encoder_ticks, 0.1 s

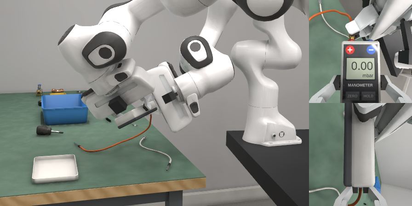R joints 70 12 -30 134 -120 35 -105, 533 -22 145, 90 5 -44, 44 -24 87, 9. L joints -4 38 32 89 10 87 94, 572 62 157, -62 -22 -76, -76 41 50, 65. Camera 622 1207 418, -9 -98 -20, -100 9 1
2845,2188,1712,3568,682,2452,856,9,2004,2475,2415,3061,2162,3041,3118,65

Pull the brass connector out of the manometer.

2845,2186,1711,3571,680,2453,857,0,2004,2475,2415,3061,2162,3042,3117,55
